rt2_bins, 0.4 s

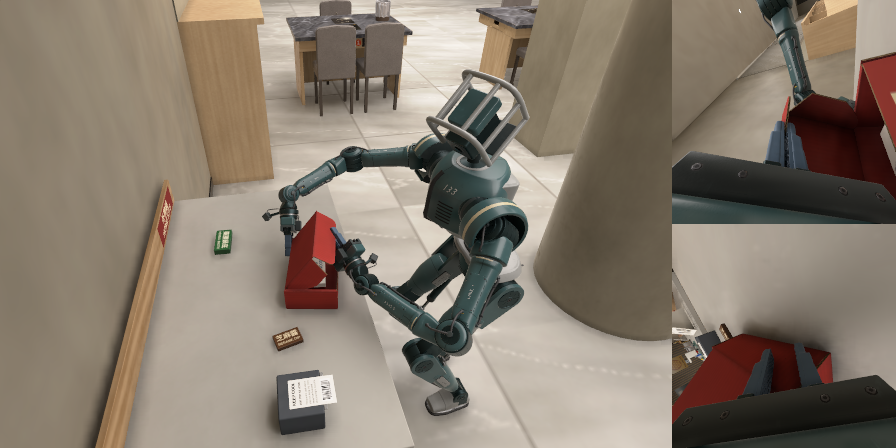R 611 -95 831, 13 67 -73, -14 -72 -68, 30. L 466 -18 961, 32 -88 34, 54 -13 -83, 2. Base. Camera 658 1036 1810, -15 -78 -61, -98 19 -1

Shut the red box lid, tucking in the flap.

0 128 128 128 128 128 128 185 139 125 121 138 163 129 216 128 128 128
